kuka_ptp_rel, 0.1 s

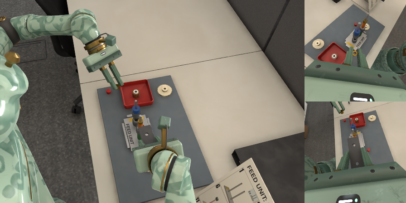R joints 77 50 -42 133 -119 89 -23, 473 -97 197, 23 67 -71, 95 -33 0, 35. L joints 82 59 -55 115 -96 80 -57, 517 152 159, 8 -70 -71, -99 -11 0, 14. Torso joints 150. Camera 264 -371 866, 35 46 -81, 82 -57 3

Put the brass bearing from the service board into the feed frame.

R: GRIP(0.0)
L: PTP_REL {A1 2.13, A2 -3.30, A3 -0.62, A4 -0.74, A5 -1.68, A6 0.78, A7 2.87}
L: GRIP(0.0)
